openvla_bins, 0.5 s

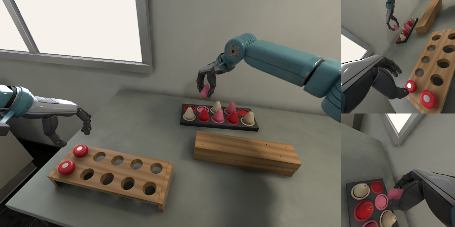R 140 -90 653, 0 79 62, -46 -55 70, 32, tips 17 20 124, 22 68 125, 4 68 125. L -263 61 441, 0 79 62, -62 49 -62, 45, tips 15 -16 124, 24 -77 125, 6 -77 125. Base. Head -16 38. Camera 441, 0 -79 -61

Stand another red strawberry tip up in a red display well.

128 140 138 128 128 127 46 127 128 128 128 128 128 128 128 128 127 140 137 128 128 128 120 128 128 128 128 128 128 128 128 128 128 128 128 128 128
